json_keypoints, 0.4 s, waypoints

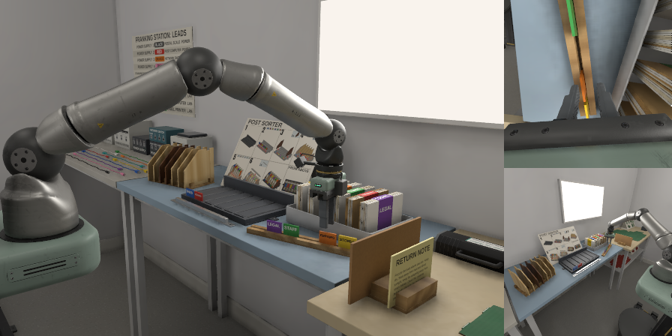R 653 -258 871, 0 0 -100, 96 28 0, 26. Base. Camera -142 -975 1238, 60 77 -21, 79 -61 0
{"arm": {"points": [652.5, -258.0, 991.1, 630.6, -264.1, 871.0, 674.5, -251.1, 871.1]}, "base": [0.0, 0.0, 0.000]}

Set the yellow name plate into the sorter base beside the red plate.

{"arm": {"points": [660.2, -317.9, 991.6, 638.5, -324.6, 871.5, 682.0, -310.4, 871.6]}}
